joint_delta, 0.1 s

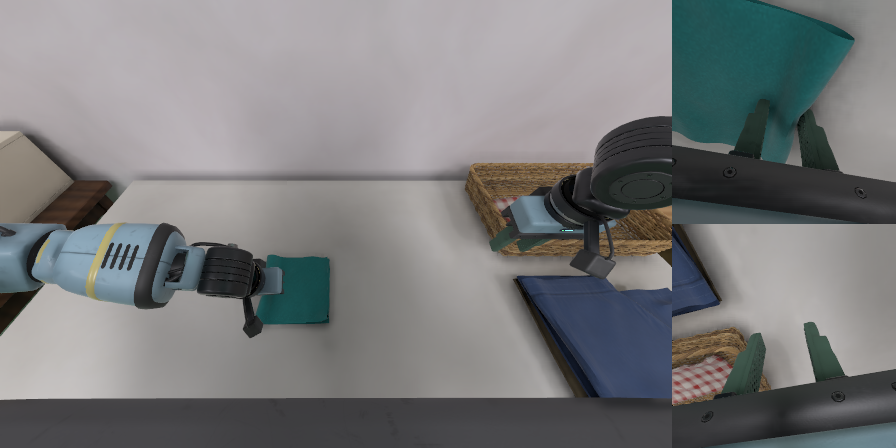R joints 142 69 -114 128 86 -78 59, 438 -315 195, 21 -1 -98, 1 100 0, 40. L joints 109 42 -112 123 48 -67 96, 437 157 16, 32 -6 -95, -2 100 -7, 30. Torso joints 404. Base. Head 0 50. Camera 191 0 544, 64 0 -77, 0 -100 0

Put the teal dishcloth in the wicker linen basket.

R500500500500500500500500 L494500503498496509502494
